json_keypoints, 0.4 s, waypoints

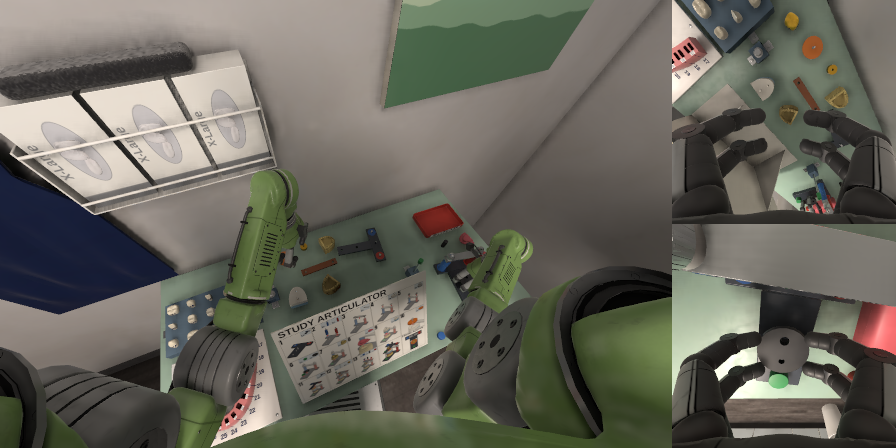R 364 -512 846, 0 0 -100, 27 -96 0, 43, tips 18 -30 136, 18 29 132, -18 28 132, -18 -30 132. L 441 71 1064, 0 0 -100, 93 -38 0, 37, tips 18 26 130, 18 -26 131, -18 -26 130, -18 26 130. Base. Head -7 56. Camera 103 -10 1676, 56 -7 -83, -12 -99 0
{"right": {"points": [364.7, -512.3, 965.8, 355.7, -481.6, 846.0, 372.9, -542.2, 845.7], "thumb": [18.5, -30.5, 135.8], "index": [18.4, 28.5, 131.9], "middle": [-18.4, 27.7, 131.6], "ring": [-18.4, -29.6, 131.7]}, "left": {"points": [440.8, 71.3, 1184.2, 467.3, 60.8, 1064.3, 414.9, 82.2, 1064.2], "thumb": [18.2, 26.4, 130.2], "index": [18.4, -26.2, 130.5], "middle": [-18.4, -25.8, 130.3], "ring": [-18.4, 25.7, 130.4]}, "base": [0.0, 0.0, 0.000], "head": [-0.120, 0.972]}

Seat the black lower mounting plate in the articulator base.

{"right": {"points": [366.6, -516.5, 963.7, 358.0, -490.6, 844.4, 370.6, -536.7, 843.1], "thumb": [18.8, -21.8, 132.3], "index": [18.4, 13.1, 126.1], "middle": [-18.4, 14.2, 126.7], "ring": [-18.4, -12.7, 124.2]}, "left": {"points": [440.7, 71.2, 1184.2, 467.2, 60.7, 1064.3, 415.0, 81.9, 1064.1], "thumb": [18.2, 25.6, 129.4], "index": [18.4, -25.7, 129.9], "middle": [-18.4, -25.3, 130.0], "ring": [-18.4, 25.9, 130.4]}, "base": [-0.1, 0.1, 0.000]}
